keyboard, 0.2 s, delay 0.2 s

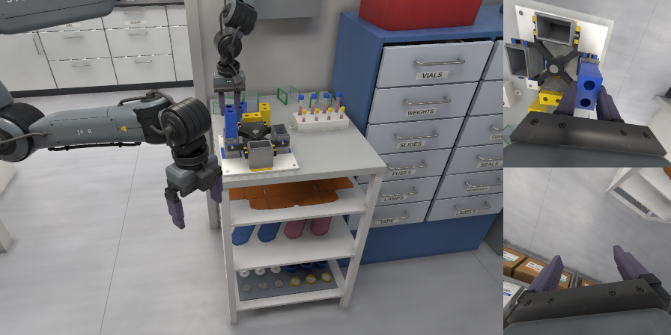R -118 503 543, 0 100 0, 67 0 74, 94. L -74 505 1004, -2 100 0, -99 -2 -15, 36. Base. Camera 679, -1 59 81, 100 1 0

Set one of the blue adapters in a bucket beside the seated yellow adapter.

L> f1 x36
